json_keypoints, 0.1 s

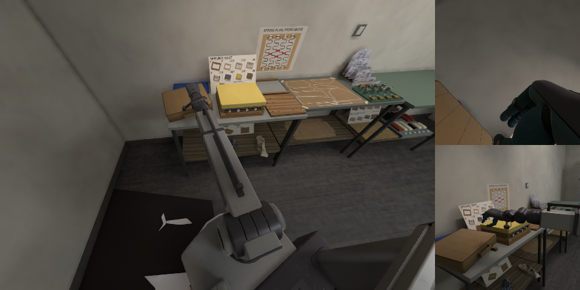R 850 -179 1012, 67 -31 -67, 71 0 71, 20, tips 15 30 122, 21 65 123, 4 65 123, -13 66 120, -28 68 108. Base. Camera 20 130 1514, 55 -34 -76, -52 -85 0
{"arm": {"points": [769.7, -141.0, 1093.1, 835.7, -178.6, 998.1, 864.2, -178.8, 1026.4], "thumb": [15.2, 29.7, 122.2], "index": [21.0, 64.8, 123.1], "middle": [4.0, 64.9, 123.2], "ring": [-12.6, 65.6, 119.5], "little": [-27.8, 67.7, 108.2]}, "base": [0.0, 0.0, 0.000]}

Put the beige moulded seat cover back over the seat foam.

{"arm": {"points": [772.9, -115.1, 1103.5, 834.0, -151.4, 1004.7, 863.8, -150.7, 1030.9], "thumb": [15.1, 30.1, 122.3], "index": [21.0, 66.1, 123.1], "middle": [4.0, 64.8, 123.2], "little": [-27.7, 67.6, 108.2]}, "base": [0.1, 0.1, 0.000]}
